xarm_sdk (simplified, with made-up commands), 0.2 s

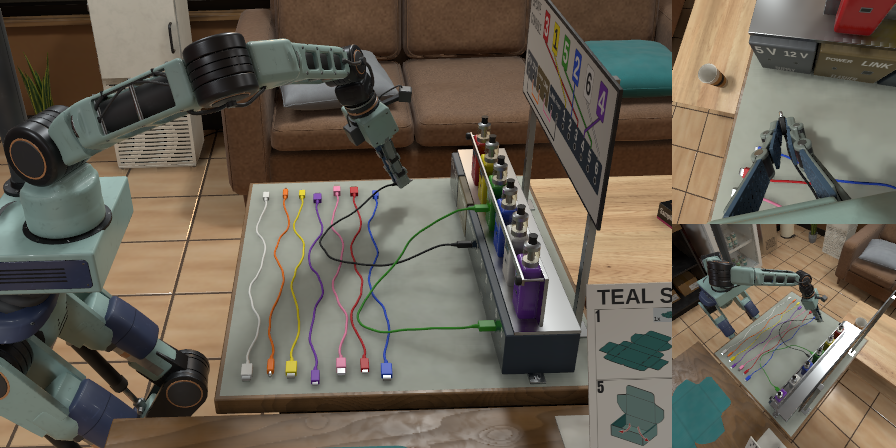R 621 235 847, 38 18 -91, 44 -90 0, 10. Base. Camera 507 -1218 1623, -1 85 -52, 100 -1 -3
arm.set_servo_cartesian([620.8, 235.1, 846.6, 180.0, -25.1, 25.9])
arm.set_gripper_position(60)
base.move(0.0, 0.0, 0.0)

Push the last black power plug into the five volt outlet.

arm.set_servo_cartesian([640.5, 263.7, 865.6, 180.0, -25.1, 14.4])
arm.set_gripper_position(0)
base.move(0.1, 0.0, 0.0)
